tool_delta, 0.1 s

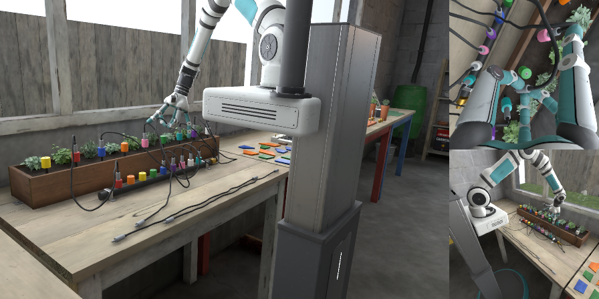R -222 277 1359, -31 93 -19, -51 0 86, 10, tips 0 -13 132, 97 -32 142, 7 11 132, -6 12 133, -89 -29 145. Base. Camera 455, 1 25 97, 100 -5 0

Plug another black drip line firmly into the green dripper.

R515502504500518501490t500506497i502499498m498496497r501492495l499500500 B500500500
